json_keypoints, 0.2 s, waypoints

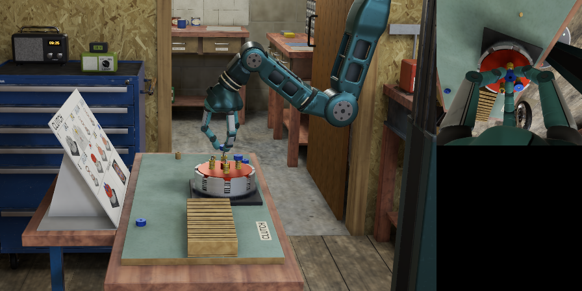R 449 42 140, 0 0 -100, -99 11 0, 18, tips 0 -15 152, 15 9 152, -16 9 152. Base. Camera 440 1655 597, 1 -96 -27, -100 -2 2
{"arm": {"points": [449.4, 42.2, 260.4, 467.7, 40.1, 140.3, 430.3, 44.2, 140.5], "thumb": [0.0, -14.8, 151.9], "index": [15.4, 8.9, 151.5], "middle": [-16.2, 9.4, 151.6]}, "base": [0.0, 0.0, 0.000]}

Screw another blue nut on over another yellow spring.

{"arm": {"points": [449.6, 41.2, 254.3, 460.7, 39.9, 134.3, 437.8, 42.5, 134.4], "thumb": [0.0, -6.6, 148.3], "index": [2.4, 4.9, 145.5], "middle": [-3.2, 1.9, 144.5]}}
